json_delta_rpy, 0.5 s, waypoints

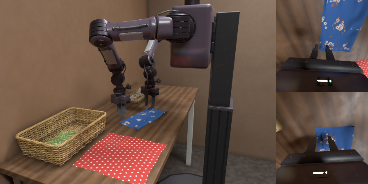R 311 -106 38, 3 0 -100, -96 28 -3, 40. L 397 111 42, -9 2 -100, -96 27 9, 24. Base. Camera -113 1038 489, 39 -88 -29, -92 -40 -3

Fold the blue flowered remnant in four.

{"right": {"position": {"x": -17.1, "y": -0.3, "z": 22.0}, "rotation": {"roll": 0.1, "pitch": 1.0, "yaw": -26.2}}, "left": {"position": {"x": -20.8, "y": 29.8, "z": 76.4}, "rotation": {"roll": -0.8, "pitch": -2.9, "yaw": -14.5}, "grip": 0.25}, "base": {"forward": 0.0, "left": 0.1, "turn_left": 0.0}}
